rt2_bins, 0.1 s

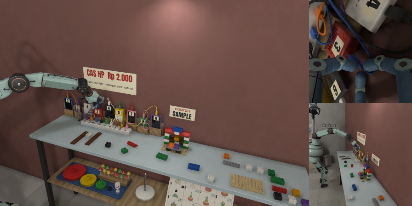R 569 -579 157, 63 -14 -77, 75 -17 64, 13, tips 0 -15 132, 12 7 133, -13 7 133. Base. Camera -873 -1182 829, 91 12 -39, 14 -99 4

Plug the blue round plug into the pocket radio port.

0 127 128 128 128 128 128 238 128 128 127 126 127 126 130 128 126 128 128 128
